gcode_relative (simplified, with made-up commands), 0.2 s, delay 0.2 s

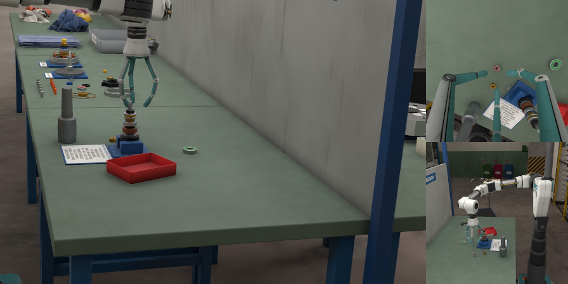R 516 150 118, 0 0 -100, 0 -100 0, 51, tips 0 -32 200, 27 16 200, -28 16 200. Base. Camera -57 -1966 610, 36 89 -27, 93 -36 5

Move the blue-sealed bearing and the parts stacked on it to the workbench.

G91 G1 X-15.1 Y-41.5 Z14.3 A-0.1 B-0.1 C2.2 S51.6
